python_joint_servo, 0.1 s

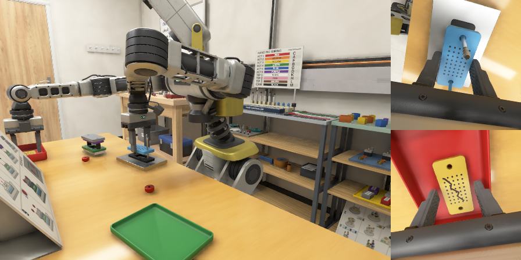R joints 83 25 -83 42 83 -88 -81, 608 -272 29, 0 0 -100, -99 -13 0, 56. L joints 103 11 -103 121 -85 75 36, 273 -9 57, 0 1 -100, 95 30 0, 45. Torso joints 308. Base. Camera 530 752 290, -52 -82 -22, -84 54 0
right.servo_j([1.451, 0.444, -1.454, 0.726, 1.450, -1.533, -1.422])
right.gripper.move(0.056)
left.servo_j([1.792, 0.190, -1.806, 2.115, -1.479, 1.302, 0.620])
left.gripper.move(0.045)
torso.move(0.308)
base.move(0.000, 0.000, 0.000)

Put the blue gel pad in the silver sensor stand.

right.servo_j([1.516, 0.459, -1.453, 0.758, 1.469, -1.599, -1.410])
left.servo_j([1.761, 0.179, -1.844, 2.110, -1.530, 1.278, 0.634])
left.gripper.move(0.035)
